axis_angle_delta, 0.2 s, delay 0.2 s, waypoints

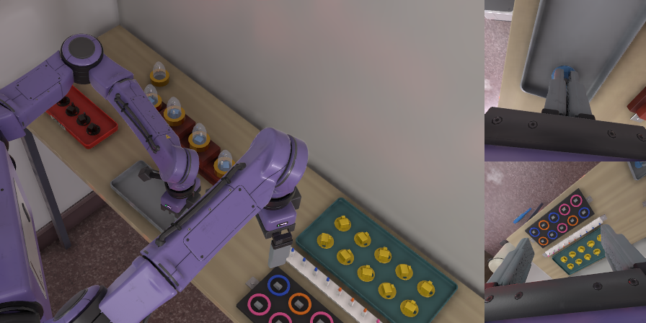R 520 -212 415, 0 0 -100, 0 100 0, 94. L 455 97 33, 0 0 -100, 78 62 0, 7. Base. Camera 260 -685 1323, 24 55 -80, 94 -35 5

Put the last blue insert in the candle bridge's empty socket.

right position: 0.0 0.0 0.0
left position: 0.0 0.0 1.0; rotation: -0.37 -0.46 0.81 0.5; gripper: 0.4
base: 0.0 0.0 0.0
